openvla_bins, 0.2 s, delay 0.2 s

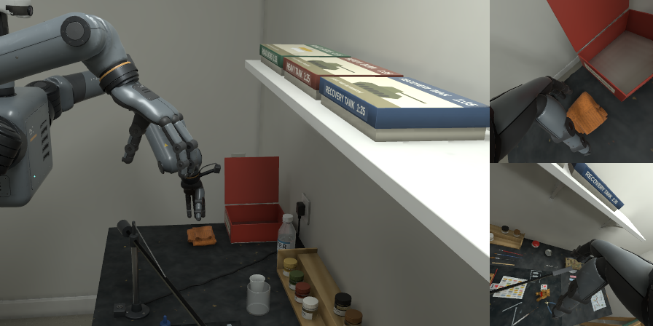R -145 -4 916, -4 95 30, 95 13 -30, 96, tips 17 -13 122, 29 106 123, 6 107 125, -18 107 121. L -153 176 1812, 6 100 -1, 6 -1 -100, 96, tips 17 12 122, 29 -105 123, 6 -106 125, -18 -105 121. Base. Camera 822, 3 -95 -31

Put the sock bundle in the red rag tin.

128 128 128 128 128 128 255 128 128 128 128 128 128 128 128 128 128 128 128 130 126 124 143 178 138 255 128 128 128 128 128 128 128 128 128 128 128 128 128 128 128
